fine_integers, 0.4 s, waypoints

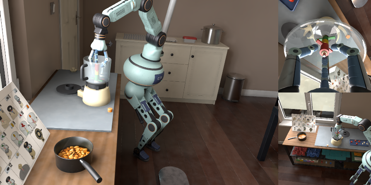R -54 -620 251, -5 -5 -100, 82 -57 -1, 41, tips 0 -28 146, 25 14 146, -24 14 146. Base. Camera 931 -1665 694, -50 77 -39, 82 57 9
-5378,-62000,25066,27603,14403,-1042,4066,0,-2836,14601,2478,1432,14608,-2402,1438,14601,0,0,0

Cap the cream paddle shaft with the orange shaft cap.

-5377,-61999,26869,27603,14402,-1041,4664,0,-3344,14693,2893,1641,14709,-2875,1630,14695,-2,4,-2
